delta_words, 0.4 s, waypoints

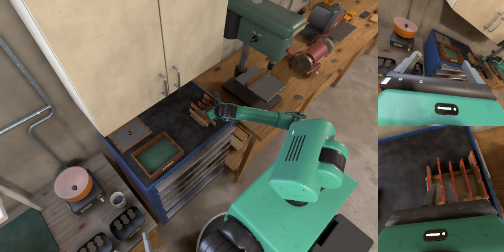R 90 1058 829, -50 67 56, 75 0 66, 24. L -204 887 107, -33 27 90, 83 -37 42, 110. Base. Camera 1134, -1 83 56, 100 1 0

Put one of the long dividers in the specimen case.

R left 12 down 39 away 15 tipaway 0 L right 0
